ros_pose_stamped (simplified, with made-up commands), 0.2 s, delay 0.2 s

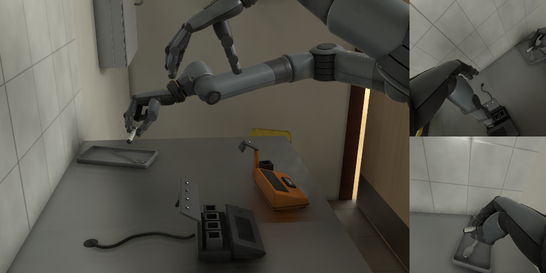R 770 -382 93, 40 43 -81, 90 -34 26, 6, tips 16 33 124, 24 56 125, 6 55 124, -14 43 56. L 597 -91 311, 0 0 -100, -100 0 0, 96, tips 17 13 122, 29 -106 123, 6 -107 125, -18 -107 121. Camera 635 720 481, -4 -94 -35, -100 5 -1
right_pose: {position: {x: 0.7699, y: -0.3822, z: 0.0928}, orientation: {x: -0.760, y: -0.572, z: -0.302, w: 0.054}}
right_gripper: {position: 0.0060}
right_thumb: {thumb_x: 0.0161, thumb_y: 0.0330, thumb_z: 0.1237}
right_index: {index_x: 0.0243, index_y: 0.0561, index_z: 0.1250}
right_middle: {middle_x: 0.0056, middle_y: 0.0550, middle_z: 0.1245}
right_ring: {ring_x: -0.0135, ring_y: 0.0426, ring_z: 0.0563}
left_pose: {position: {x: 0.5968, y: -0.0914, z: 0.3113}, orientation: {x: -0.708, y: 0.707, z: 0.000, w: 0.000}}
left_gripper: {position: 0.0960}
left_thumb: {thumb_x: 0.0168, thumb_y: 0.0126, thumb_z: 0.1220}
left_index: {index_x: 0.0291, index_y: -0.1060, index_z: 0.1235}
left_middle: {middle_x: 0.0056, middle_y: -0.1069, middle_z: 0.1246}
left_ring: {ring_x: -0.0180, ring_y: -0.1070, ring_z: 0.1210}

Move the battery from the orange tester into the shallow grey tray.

right_pose: {position: {x: 0.8480, y: -0.4100, z: 0.0748}, orientation: {x: -0.853, y: -0.394, z: -0.322, w: 0.112}}
right_gripper: {position: 0.0000}
right_thumb: {thumb_x: 0.0180, thumb_y: 0.0445, thumb_z: 0.1204}
right_index: {index_x: 0.0234, index_y: 0.0492, index_z: 0.1229}
right_middle: {middle_x: 0.0056, middle_y: 0.0505, middle_z: 0.1225}
right_ring: {ring_x: -0.0134, ring_y: 0.0424, ring_z: 0.0565}
left_pose: {position: {x: 0.5968, y: -0.0911, z: 0.3113}, orientation: {x: -0.707, y: 0.707, z: 0.000, w: 0.000}}
